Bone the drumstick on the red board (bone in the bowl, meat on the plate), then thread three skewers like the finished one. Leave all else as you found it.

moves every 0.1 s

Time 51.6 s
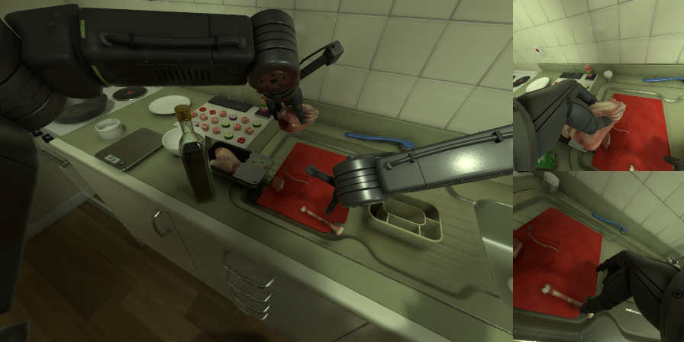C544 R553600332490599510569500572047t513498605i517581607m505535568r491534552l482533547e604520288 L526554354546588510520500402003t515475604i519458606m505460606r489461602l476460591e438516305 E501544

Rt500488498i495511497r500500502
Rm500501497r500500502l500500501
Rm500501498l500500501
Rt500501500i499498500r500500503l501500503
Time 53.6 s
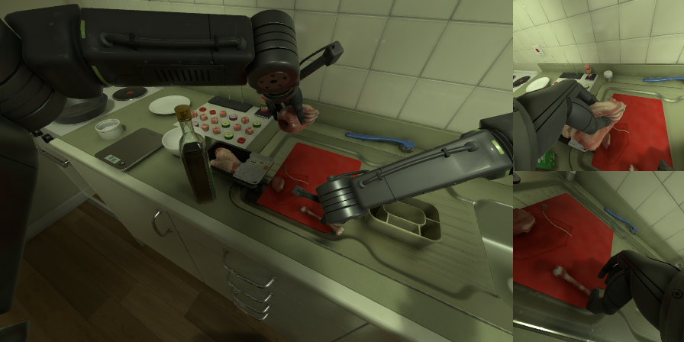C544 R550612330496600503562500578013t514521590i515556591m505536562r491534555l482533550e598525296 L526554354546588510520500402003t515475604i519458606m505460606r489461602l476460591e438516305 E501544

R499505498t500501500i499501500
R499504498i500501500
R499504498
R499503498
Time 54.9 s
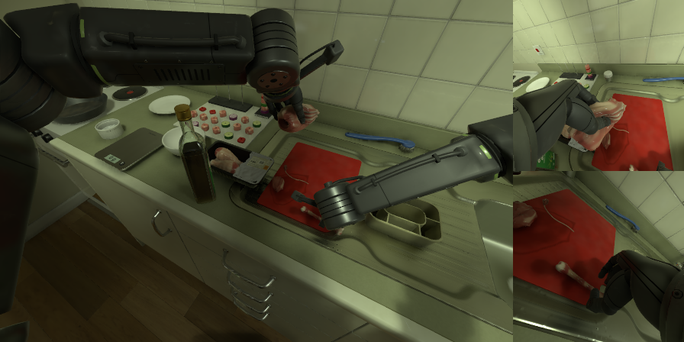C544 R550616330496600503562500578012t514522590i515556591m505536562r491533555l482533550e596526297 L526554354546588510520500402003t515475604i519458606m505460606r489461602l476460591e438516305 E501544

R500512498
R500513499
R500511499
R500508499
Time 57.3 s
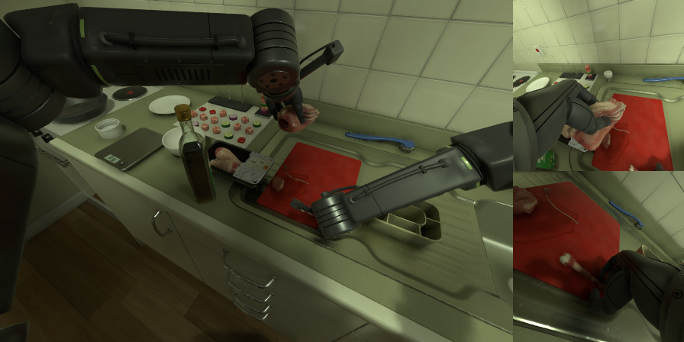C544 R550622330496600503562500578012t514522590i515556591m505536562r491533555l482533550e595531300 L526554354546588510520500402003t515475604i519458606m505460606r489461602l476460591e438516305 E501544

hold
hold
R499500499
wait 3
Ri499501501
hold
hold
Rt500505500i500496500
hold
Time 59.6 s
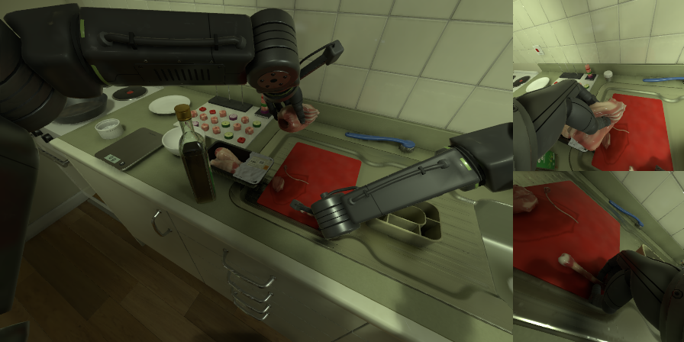C544 R550623330496600503562500578000t515529590i516547591m505536560r491533553l482533548e595532300 L526554354546588510520500402003t515475604i519458606m505460606r489461602l476460591e438516305 E501544

hold
Rm500500497r500500498l500500498
hold
Rm500500498r500501498l500500498
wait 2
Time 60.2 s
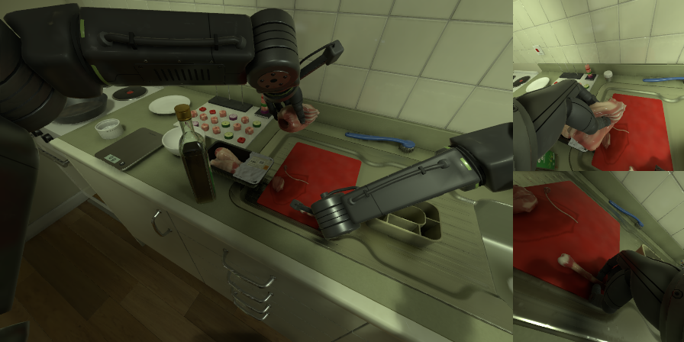C544 R550622330496600503562500578000t515529590i516547591m505537556r492534550l482533545e595532300 L526554354546588510520500402003t515475604i519458606m505460606r489461602l476460591e438516305 E501544

Rm500501499r500501499l500501499
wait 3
R499497499
R499494499
R499491500
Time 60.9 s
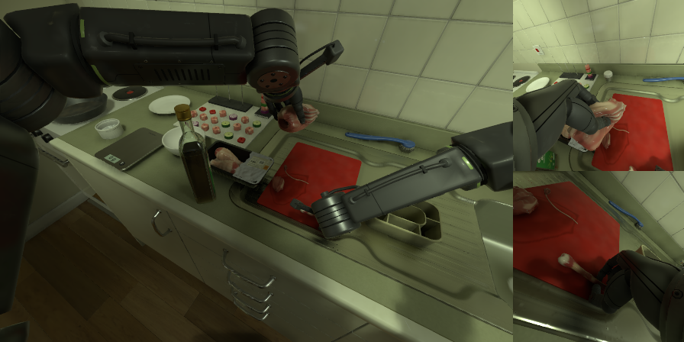C544 R550621329496600503562500578001t515529590i516547592m505537554r492535549l482534544e595531300 L526554354546588510520500402003t515475604i519458606m505460606r489461602l476460591e438516305 E501544

R500489499
R500488499
R499488499
R499488499
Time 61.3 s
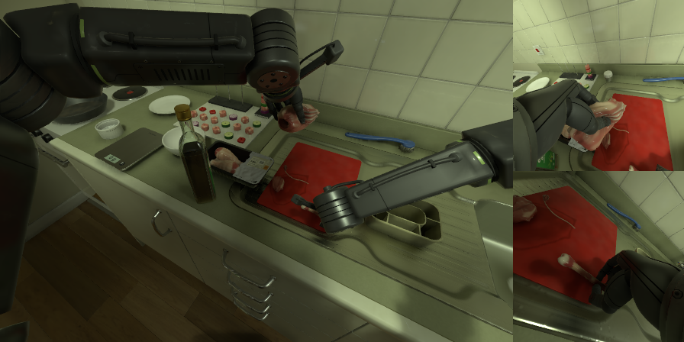C544 R550618330496600503562500578001t515529590i516547592m505537554r492535549l482534544e596529298 L526554354546588510520500402003t515475604i519458606m505460606r489461602l476460591e437516305 E501544

R499488499
R499488499
R499488499
R500488499
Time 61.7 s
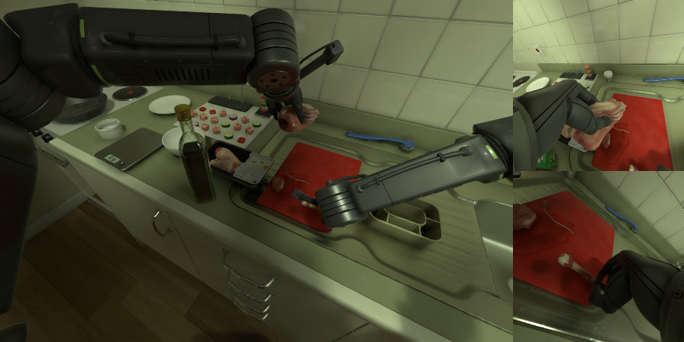C544 R550614330496600503562500578001t515529590i516547592m505538554r492535549l482534544e597527297 L526554354546588510520500402003t515475604i519458606m505460606r489461602l476460591e438516305 E501544

R500489499e500491496
R499491499
hold
hold
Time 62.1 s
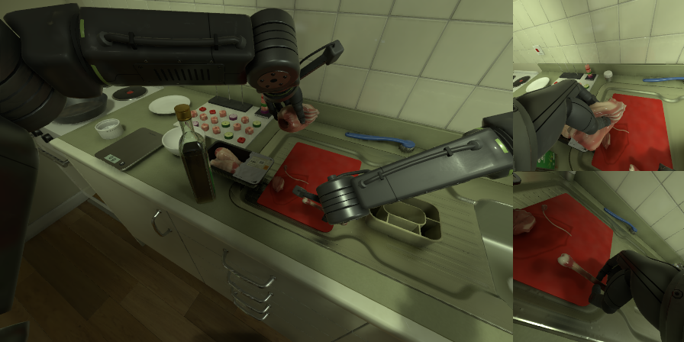C544 R550611330496600503562500578001t515529590i516547592m505538554r492535549l482534544e598524296 L526554354546588510520500402003t515475604i519458606m505460606r489461602l476460591e438516305 E501544

hold
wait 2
R502485503500497500500 L490494508500498500500
R504470508501495501500 L480488518500496500500
R506457513501493501500 L470482529500494500500
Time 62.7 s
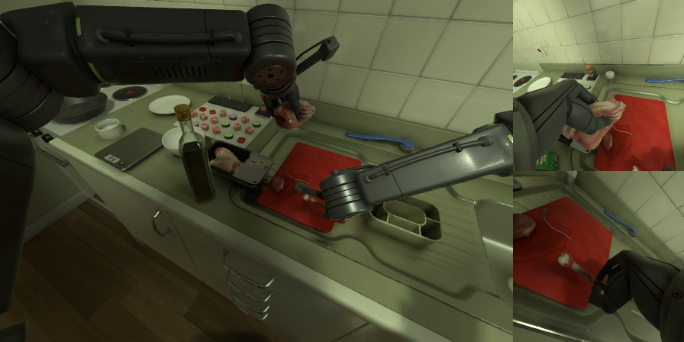C544 R551607331495600503560500580001t515529590i516547592m505538554r492535549l482534544e600522293 L524553357545589510522500402003t515475604i519458606m505460606r489461602l476460591e436516304 E501544

R506453515501493502500e517481473 L465478534500493500500
R504452519501492502500e513481475 L463477537500493500500
R501452524501492502500 L461477538500493500500
R498455529501491502500 L459478537500492499500
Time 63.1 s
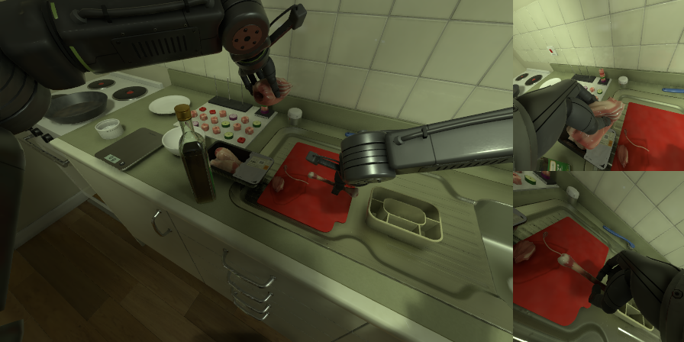C544 R553591338493600504553501585001t515529590i516547592m505538554r492535549l482534544e605516284 L511545370544589514530500404003t515475604i519458606m505460606r489461602l476460591e432516304 E501544

R496458533501491502500 L457480535501492500500
R494461535501491502500 L453484532501492500500e491501498
R492463537502492501500 L450487528501492500500e488501497
R491464538502492502500 L447491524501492500500e484503496
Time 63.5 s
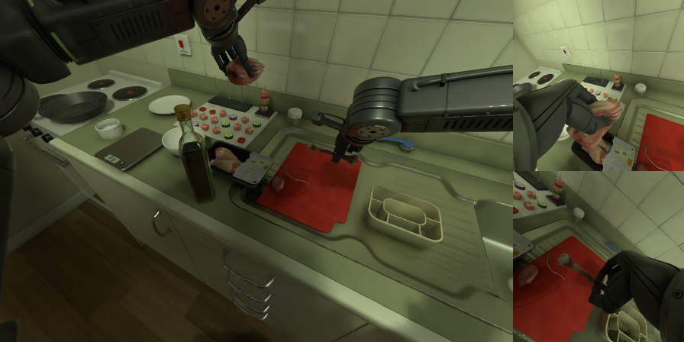C544 R551577350490599503543501590001t515529590i516547592m505538554r492535549l482534544e604513283 L496539382543588518538500408003t515475604i519458606m505460606r489461602l476460591e429517303 E501544

R490464539502492502500 L444494520500492500500e481506495
R490465539501491502500 L443499516500493500500e479507495
R491465539502491502500 L442501512500493500500e476508493
R491465538502492502500 L442503511500493500500e477508493
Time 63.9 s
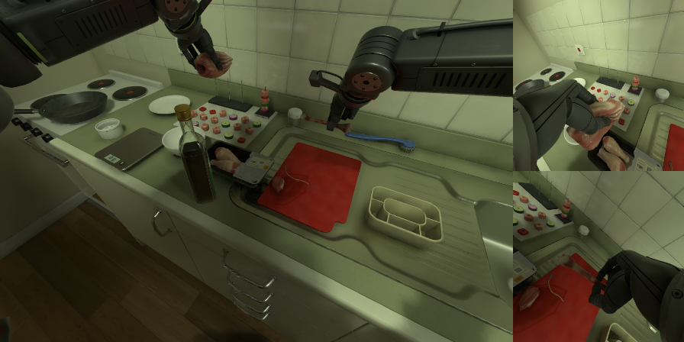C544 R548566362488599503535501594001t515529590i516547592m505538554r492535549l482534544e599512286 L479538388542588521545500411003t515475604i519458606m505460606r489461602l476460591e421519301 E501544

R491465538502492502500 L442503510500493500500e478508492
R491465538502492502500 L442503510500494500500
R492466538502492502500 L443503509500494501500
R493469535501493502500 L450503508500495501500
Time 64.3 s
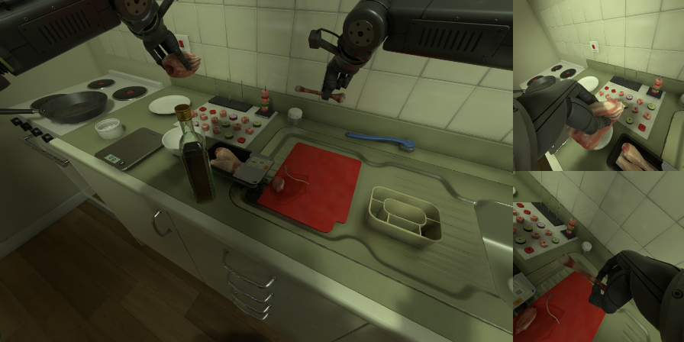C544 R545554376485599503525501597001t515529590i516547592m505538554r492535549l482534544e592512292 L458540392541588524552499415003t515475604i519458605m505460606r489461602l476460591e413522298 E501544

R494474530501494502500 L461502506500495501500
R496484519501496501500 L477500503
R499492508 L490499500
hold
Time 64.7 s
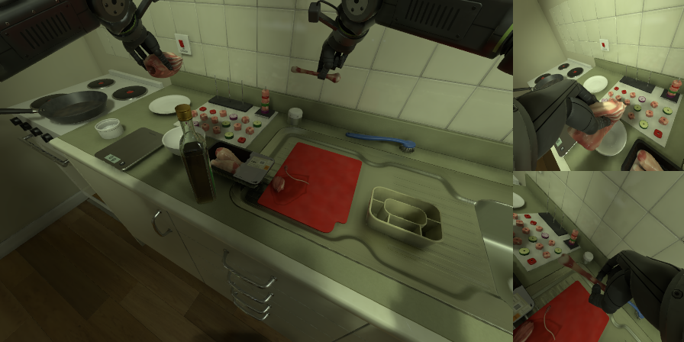C544 R543546386483599502518501598001t515529590i516547592m505538554r492535549l482534544e585514297 L446541395539588526556500417003t515475604i519458605m505460606r489461602l476460591e411523296 E501544

L501499497501500500500
R501500498501500500500 L501499498
hold
hold
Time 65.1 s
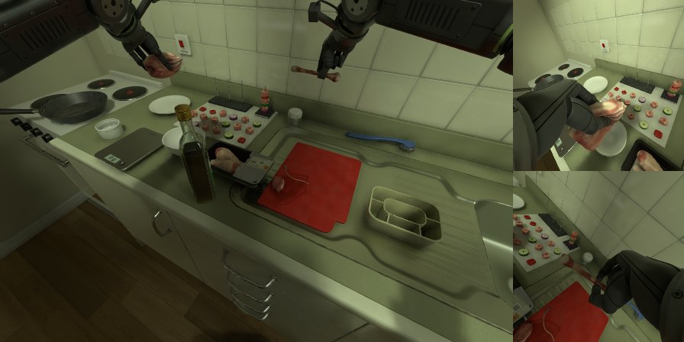C544 R543546386483599503518500598001t515529590i516547592m505538554r492535549l482534544e585514297 L445541395539588527556500417003t515475604i519458605m505460606r489461602l476460591e410524296 E501544

hold
hold
R502499497 L502498498
L503498498
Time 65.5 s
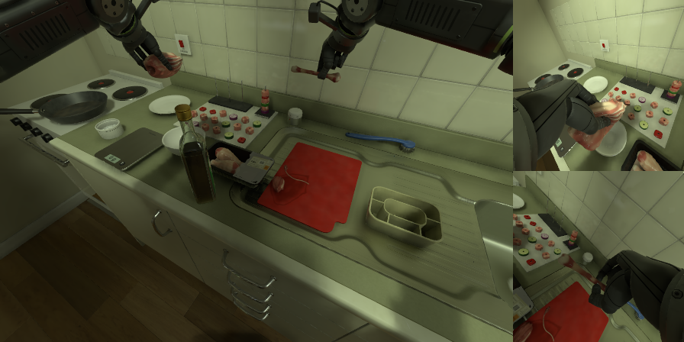C544 R543546386483599503518500598001t515529590i516547592m505538554r492535549l482534544e585514297 L446541395539588527556500417003t515475604i519458605m505460606r489461602l476460591e410524296 E501544

R502499498
hold
hold
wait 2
B500502499
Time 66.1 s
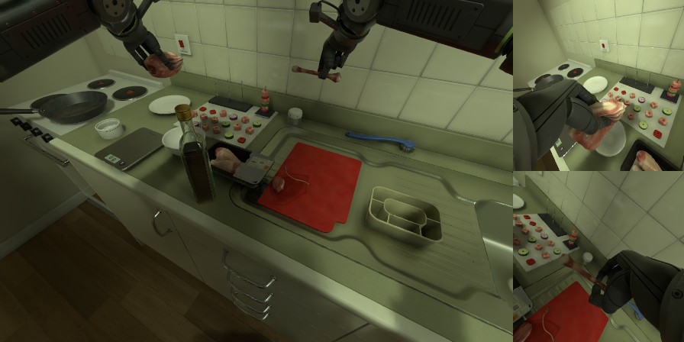C544 R543546386483599503518500598001t515529590i516547592m505538554r492535549l482534544e586514297 L446540395539588527556500417003t515475604i519458605m505460606r489461602l476460591e411523297 E501544

B501506497
B501512494
Rt501503499i500496497r500501499 L498500498 B501517491
B502521489
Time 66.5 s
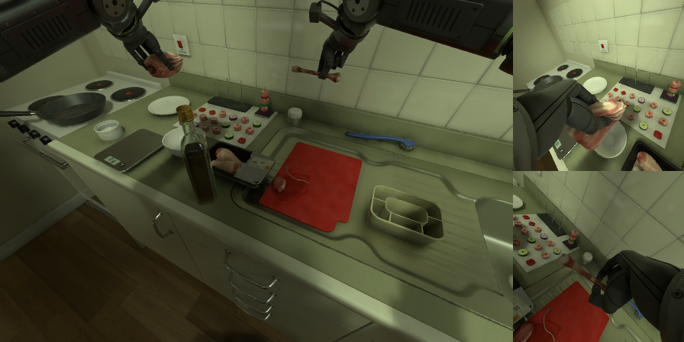C544 R543546386483598503518500598001t515529590i516547592m505538554r492535549l482534544e584514296 L446540395538588527556500417003t515475604i519458605m505460606r489461602l476460591e409523297 E501544

B503525486
B503530484
B503534482
B504538480
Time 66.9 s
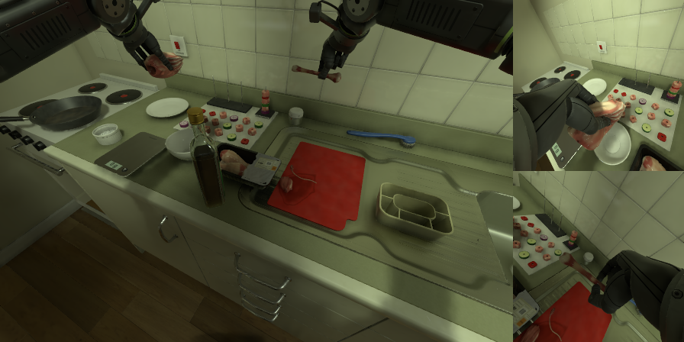C544 R543546386483599503518500598001t515529591i516546591m505537554r492536548l482534544e585514297 L446541394539588527556500417003t515475604i519458605m505460606r489461602l476460591e410524296 E501544

B504542477
B504546475
B505550474
B506553472
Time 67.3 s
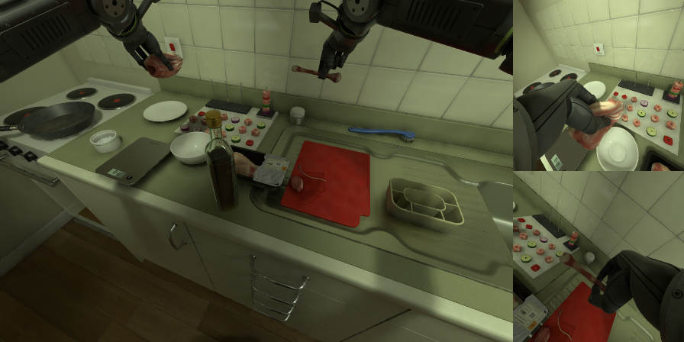C544 R543546386483599503518500598001t515529591i516546591m505537554r492536548l482534544e583514296 L446541394539588527556500417003t515475604i519458605m505460606r489461602l476460591e408524298 E501544

B506556470
B506559469
B507561468
B508563466
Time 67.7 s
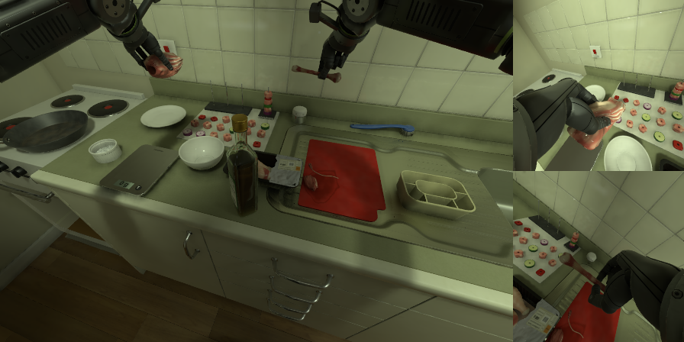C544 R543546386483599503518500598001t515529591i516546591m505537554r492536548l482534544e585514297 L446541395539588527556500417003t515475604i519458605m505460606r489461602l476460591e410524297 E501544

B508565465
B507567464
B507569464
B508570463
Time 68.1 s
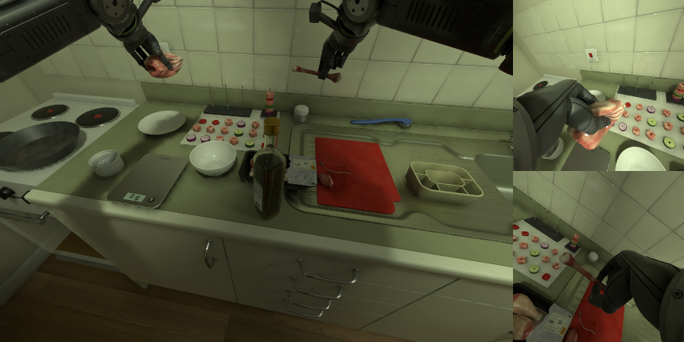C544 R543546386483599503518500598001t515529591i516546591m505537554r492536548l482534544e585514297 L446541394539588527556500417003t515475604i519458605m505460606r489461602l476460591e410524297 E501544

B509570463
Rt501504498i501497499 B508570462
B508571462
B508571462
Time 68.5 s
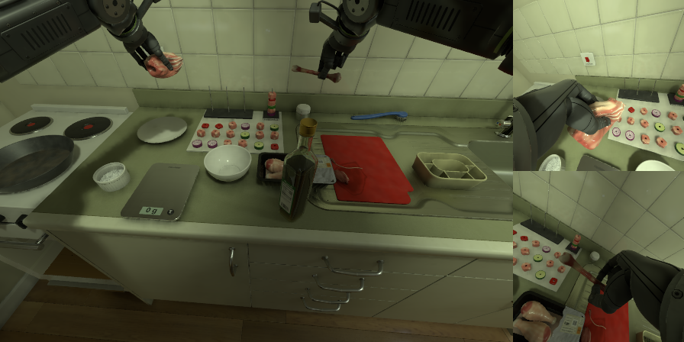C544 R543546386483599503518500598001t515529591i516546591m505537554r492536548l482534544e583514296 L446541395539588527556500417003t515475604i519458606m505460606r489461602l476460591e408524298 E501544

B508570463
B508568464
B508567464
B508566465
